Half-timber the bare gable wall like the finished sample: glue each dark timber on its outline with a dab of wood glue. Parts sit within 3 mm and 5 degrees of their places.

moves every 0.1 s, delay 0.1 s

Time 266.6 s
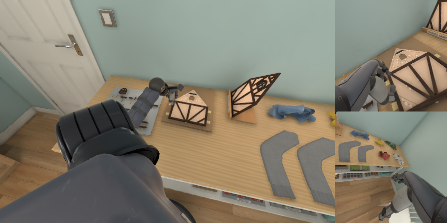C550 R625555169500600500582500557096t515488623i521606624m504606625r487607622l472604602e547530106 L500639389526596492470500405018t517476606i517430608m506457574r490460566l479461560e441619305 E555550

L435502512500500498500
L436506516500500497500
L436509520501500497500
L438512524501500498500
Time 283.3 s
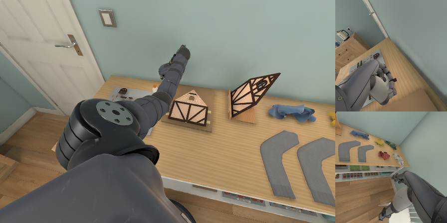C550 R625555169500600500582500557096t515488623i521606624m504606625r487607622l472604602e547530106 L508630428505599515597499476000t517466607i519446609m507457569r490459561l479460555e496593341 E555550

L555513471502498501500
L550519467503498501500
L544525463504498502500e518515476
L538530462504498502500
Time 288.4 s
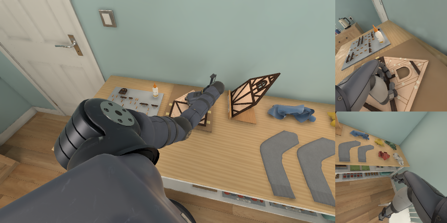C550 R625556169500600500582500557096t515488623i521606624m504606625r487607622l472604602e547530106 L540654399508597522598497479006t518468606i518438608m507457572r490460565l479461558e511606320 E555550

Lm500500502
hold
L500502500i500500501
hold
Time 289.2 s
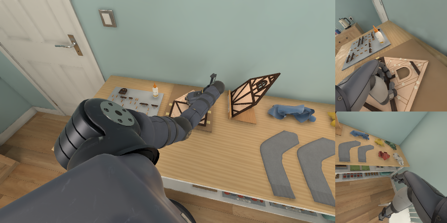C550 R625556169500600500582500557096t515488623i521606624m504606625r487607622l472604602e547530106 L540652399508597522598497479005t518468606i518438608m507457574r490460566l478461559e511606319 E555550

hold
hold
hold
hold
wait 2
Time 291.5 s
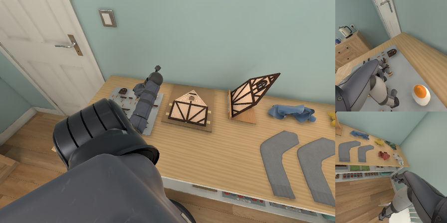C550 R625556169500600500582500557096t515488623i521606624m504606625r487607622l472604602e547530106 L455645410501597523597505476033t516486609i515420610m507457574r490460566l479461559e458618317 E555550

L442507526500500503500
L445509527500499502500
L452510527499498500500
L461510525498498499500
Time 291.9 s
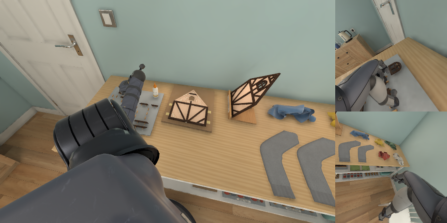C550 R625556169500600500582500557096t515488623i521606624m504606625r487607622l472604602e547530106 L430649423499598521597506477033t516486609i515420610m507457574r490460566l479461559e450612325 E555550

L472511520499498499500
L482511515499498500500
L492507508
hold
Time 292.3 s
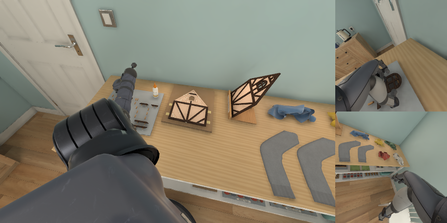C550 R625556169500600500582500557096t515488623i521606624m504606625r487607622l472604602e547530106 L423653428499598519598505479033t516486609i515420610m507457574r490460566l479461559e450605332 E555550

hold
hold
L500500500
hold
L500501500
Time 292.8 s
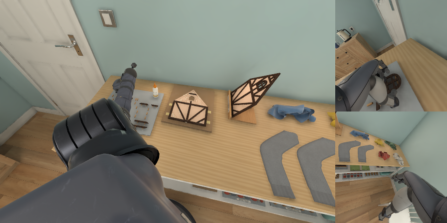C550 R625556169500600500582500557096t515488623i521606624m504606625r487607622l472604602e547530106 L423653428499598519598505479033t516486609i515420610m507457574r490460566l479461559e450605332 E555550

L500502500
L500504500
L500505500501500499500
L500505500
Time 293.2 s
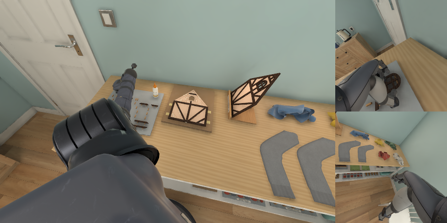C550 R625556169500600500582500557096t515488623i521606624m504606625r487607622l472604602e547530106 L423654428499598520598505479033t516486609i515420610m507457574r490460566l479461559e450605332 E555550

hold
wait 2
Lt501495497i501505497
hold
Li501504498
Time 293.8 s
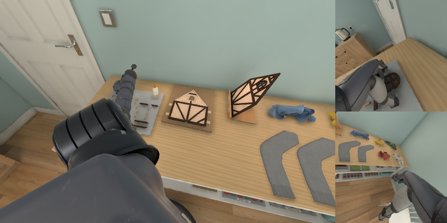C550 R625556169500600500582500557096t515488623i521606624m504606625r487607622l472604602e547530106 L423655428500598520598505479029t516484608i516423608m507457574r490460566l479461559e450605332 E555550

Lt499500501i500499501
Lt499500501i500501500m500500498r500500498l500500499
Lt499498500i500504499m500500497r500500497l501500498
Lt500497499m500500497l501500497
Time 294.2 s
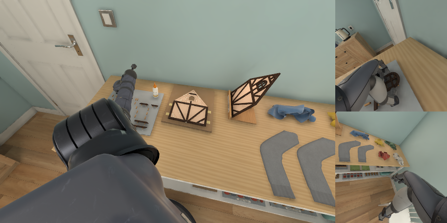C550 R625556169500600500582500557096t515488623i521606624m504606625r487607622l472604602e547530106 L423655428500598520598505479029t516483608i516423608m507457573r490460565l478461559e450606332 E555550

Lt501496499m500500497r500500497
Lr500499498l500499498
Lm500500498
Lt500497499r500499499
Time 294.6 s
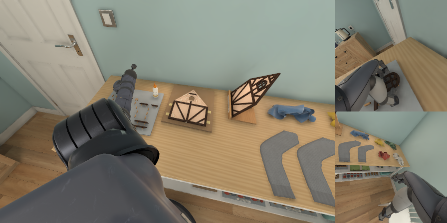C550 R625556169500600500582500557096t515488623i521606624m504606625r487607622l472604602e547530106 L423655428500598520598505479028t516483607i516423608m507457569r490459562l479460556e450606332 E555550

L500497500
L501489501
L506479503
L512468506
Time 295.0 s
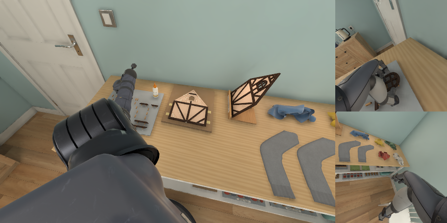C550 R625556169500600500582500557096t515488623i521606624m504606625r487607622l472604602e547530106 L423652429500598520598505479028t516482607i516423608m507457569r490459561l479460555e450605332 E555550

L521460509e505491512
L531453510e510488516
L540452510e516487518
L546454509
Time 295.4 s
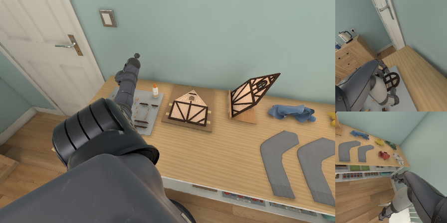C550 R625556169500600500582500557096t515488623i521606624m504606625r487607622l472604602e547530106 L434634432500598520598505479027t516482607i516423608m507457569r490459561l479460555e454601338 E555550

L552460506
L557466504
L560473501499500500500
L562478499
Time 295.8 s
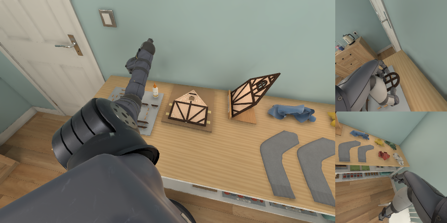C550 R625556169500600500582500557096t515488623i521606624m504606625r487607622l472604602e547530106 L457617435499598520598505479027t516482607i516423608m507457569r490459561l479460555e468595345 E555550

L564485496
L566493494
L566500491501501500500
L565507488
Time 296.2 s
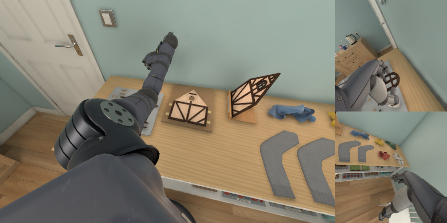C550 R625556169500600500582500557096t515488623i521606624m504606625r487607622l472604602e547530106 L489612432499598520598506479027t516482607i516423608m507457569r490459561l479460555e485592346 E555550

L563514485501501499500
L561520484501502499500
L557527482
L553534480500502500500
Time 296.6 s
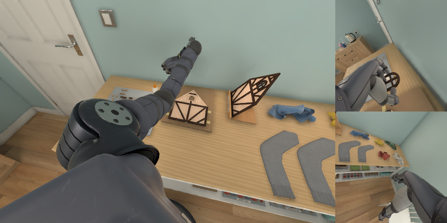C550 R625556169500600500582500557096t515488623i521606624m504606625r487607622l472604602e547530106 L512619426500598521597505477027t516482607i516423608m507457569r490459561l479460555e500592340 E555550

L548540479501502500500
L543545478
L536546479501501499500
L528544482
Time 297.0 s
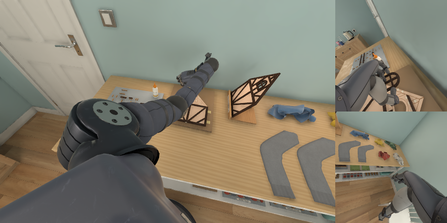C550 R625556169500600500582500557096t515488623i521606624m504606625r487607622l472604602e547530106 L533637417500597523597506475027t516482607i516423608m507457569r490459561l479460555e511593333 E555550

L518539485
L511530490500501500500
L505519494
L502508498
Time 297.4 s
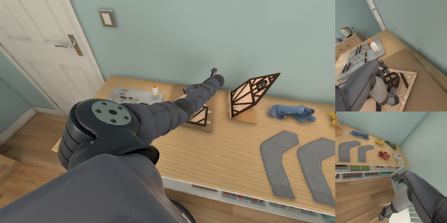C550 R625556169500600500582500557096t515488623i521606624m504606625r487607622l472604602e547530106 L540652411500597523596506474027t516482607i516423608m507457569r490459561l479460555e515592331 E555550

hold
hold
hold
L500501499501501502500
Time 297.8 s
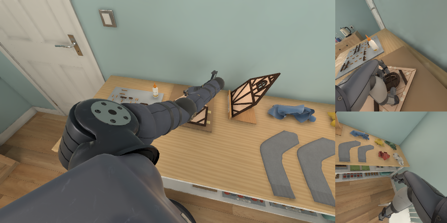C550 R625556169500600500582500557096t515488623i521606624m504606625r487607622l472604602e547530106 L540653411500597523596506474027t516482607i516423608m507457569r490459561l479460555e515592331 E555550

L500502498501501505500
L500503498501501504500
L500502500
L499502500
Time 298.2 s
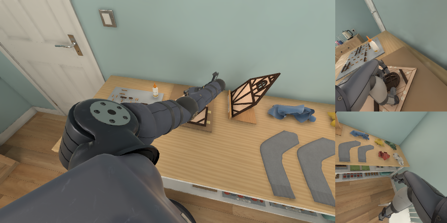C550 R625556169500600500582500557096t515488623i521606624m504606625r487607622l472604602e547530106 L540654410496597524596511473027t516482607i516423608m507457569r490459561l479460555e516591331 E555550

L499501499
L499503499
L500504499
hold
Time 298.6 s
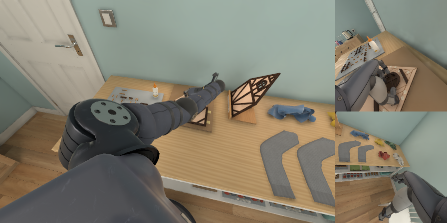C550 R625556169500600500582500557096t515488623i521606624m504606625r487607622l472604602e547530106 L540654410496597525596510473027t517482606i516423608m507457569r490459561l479460555e516591331 E555550

hold
hold
L499502500
L499501500
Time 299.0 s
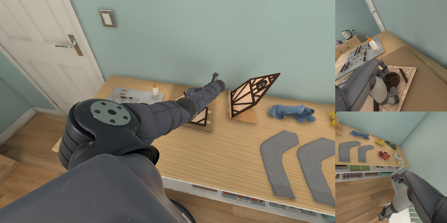C550 R625556169500600500582500557096t515488623i521606624m504606625r487607622l472604602e547530106 L540654410497597525596510473027t517482606i516423608m507457569r490459561l479460555e516591331 E555550

L500501499
L501501499500501501500
L501503499
L501504500
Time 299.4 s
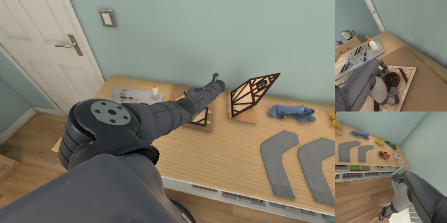C550 R625556169500600500582500557096t515488623i521606624m504606625r487607622l472604602e547530106 L540654410496597525595511472027t517481606i516423608m507457569r490459561l479460555e516591331 E555550

hold
hold
hold
L500503499t500500501i501502499
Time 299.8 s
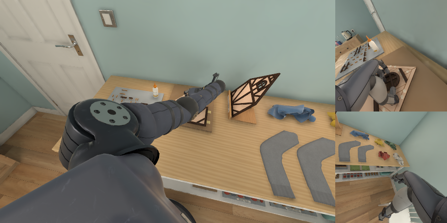C550 R625556169500600500582500557096t515488623i521606624m504606625r487607622l472604602e547530106 L541654410497597525595510472027t516481606i516422608m507457569r490459561l479460555e517591332 E555550

L499502499t501500500i500501500
L500499499499500499500t500502500i500499502
L500496499498501497500t499503501i499497505
L499493500498502494500t498504503i499496507
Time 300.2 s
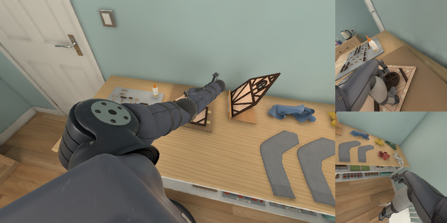C550 R625556169500600500582500557096t515488623i521606624m504606625r487607622l472604602e547530106 L541653409500597523595507471030t516483607i515419612m507457569r490459561l479460555e514594330 E555550

L499492500498502492500t499506506m500500502r500500502l500500501
L502493499498502492500i500499502m500500504r500501503l500500502
L506496498497502492500i500499500m500500504
L506499497498501495500t499502502m500500503r500500502l500500502
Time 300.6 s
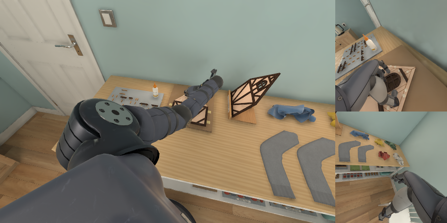C550 R625556169500600500582500557096t515488623i521606624m504606625r487607622l472604602e547530106 L543651409512597519595494468037t516488612i515417616m507457572r491460564l479460557e511599328 E555550

L504501498t499501502r500500502
L502503499m500500501
L501504500l500501501
L500506500
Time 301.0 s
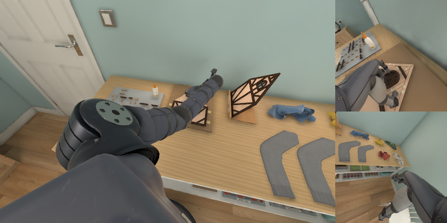C550 R625556169500600500582500557096t515488623i521606624m504606625r487607622l472604602e547530106 L543651409512597519595494468038t515489614i515416615m507457574r491460565l478460558e511599328 E555550

L500507500
L500507500m500500501l501500501
Lt500501500
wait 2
L501499500
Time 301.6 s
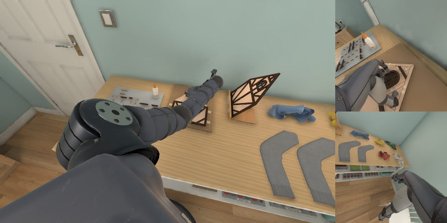C550 R625556169500600500582500557096t515488623i521606624m504606625r487607622l472604602e547530106 L543652409512597520595495468038t515490614i515417614m507457574r491460566l479461560e512599328 E555550

L501493500
L500493501
hold
hold
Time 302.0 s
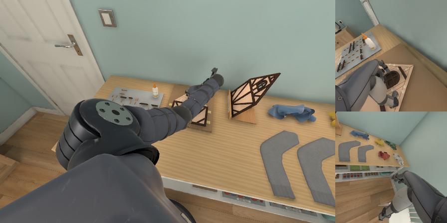C550 R625556169500600500582500557096t515488623i521606624m504606625r487607622l472604602e547530106 L543650408512597519595494468038t515490614i515416615m507457574r491460566l479461560e511599328 E555550

hold
L497491499500501500500t501497496i501504494
L492483498500504500500t502488492i502512492
L483481495501511500500t502488493i502511494e473523493
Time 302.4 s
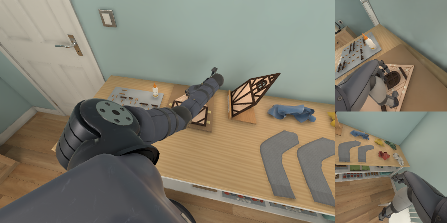C550 R625556169500600500582500557096t515488623i521606624m504606625r487607622l472604602e547530106 L542647408513597519594494467035t515488612i515420612m507457574r491460566l479461560e509601327 E555550

L475483491501519501500t501490496i501510498
L468486487501524501500t501491499i501511500
L461489484502527501500t501492500i501505500
L454492480502530502500i501506500
